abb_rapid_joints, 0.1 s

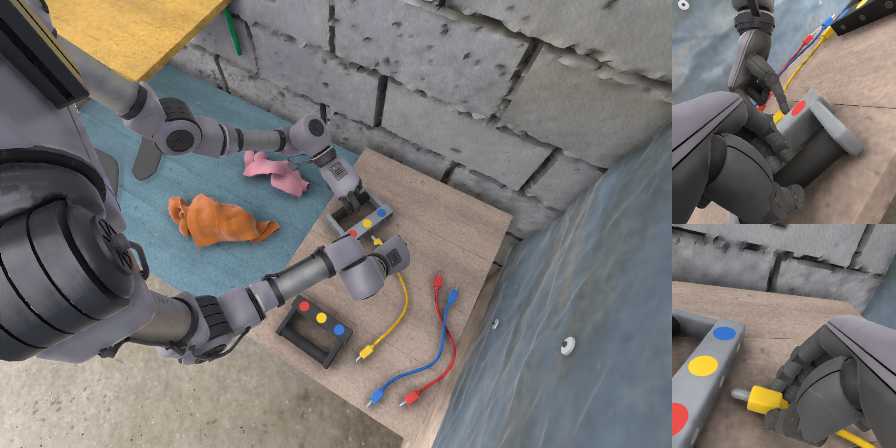R joints -5 -2 86 20 -38 -1, 466 -195 22, 11 35 -93, 99 -8 9, 12, tips 14 32 125, 22 60 126, 5 58 125, -12 42 58, -28 39 53. L joints 17 -8 41 -124 61 60, 457 -44 26, 15 -30 -94, 0 95 -30, 20, tips 16 -31 123, 22 -67 125, 5 -64 124, -12 -43 56, -28 -40 51. Torso joints 613. Base. Camera 196 -419 917, 21 35 -91, 84 -54 -2
T_ROB_R: MoveAbsJ [-4.5,-1.6,85.6,20.2,-38.4,-0.9], vmax, fine, tool0;
T_ROB_R: g_MoveTo 12.2;
T_ROB_R: Set_thumb [14.0,31.8,124.9];
T_ROB_R: Set_index [21.6,59.8,125.9];
T_ROB_R: Set_middle [5.0,58.1,124.8];
T_ROB_R: Set_ring [-11.7,42.2,57.8];
T_ROB_R: Set_little [-27.5,39.3,52.5];
T_ROB_L: MoveAbsJ [17.4,-7.6,40.5,-123.5,61.3,59.6], vmax, fine, tool0;
T_ROB_L: g_MoveTo 19.6;
T_ROB_L: Set_thumb [15.9,-30.9,123.0];
T_ROB_L: Set_index [22.2,-66.5,125.4];
T_ROB_L: Set_middle [5.0,-64.4,124.0];
T_ROB_L: Set_ring [-11.8,-43.1,55.8];
T_ROB_L: Set_little [-27.7,-40.1,50.7];
Set_torso [612.8];
Set_base [0.0,0.0,0.0];

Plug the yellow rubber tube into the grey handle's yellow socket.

T_ROB_R: MoveAbsJ [-3.3,-2.5,85.2,20.7,-39.8,-3.9], vmax, fine, tool0;
T_ROB_R: g_MoveTo 0.0;
T_ROB_R: Set_thumb [16.0,44.8,120.9];
T_ROB_R: Set_index [20.6,51.8,122.9];
T_ROB_R: Set_middle [5.0,53.1,122.8];
T_ROB_R: Set_ring [-11.7,41.4,59.7];
T_ROB_R: Set_little [-27.5,38.3,54.5];
T_ROB_L: MoveAbsJ [18.0,-7.7,37.5,-123.5,59.5,58.1], vmax, fine, tool0;
T_ROB_L: g_MoveTo 4.3;
T_ROB_L: Set_thumb [18.8,-60.9,110.4];
T_ROB_L: Set_index [20.2,-46.7,118.7];
T_ROB_L: Set_middle [5.0,-48.5,118.1];
T_ROB_L: Set_ring [-11.7,-43.2,55.8];
T_ROB_L: Set_little [-27.3,-39.4,51.2];
Set_torso [611.6];
Set_base [0.2,0.0,0.0];
